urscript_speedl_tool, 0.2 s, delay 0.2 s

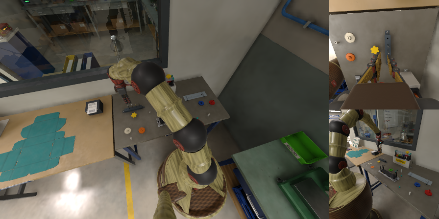R -298 719 546, 1 100 0, -27 0 96, 20. Base. Camera 891, 0 84 54, 100 0 0

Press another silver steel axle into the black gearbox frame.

speedl(in_tool([0.030, 0.018, 0.181, 0.00, 0.00, 0.00]), a=5)
rq_move(216)
set_base([0.000, 0.000, 0.00])
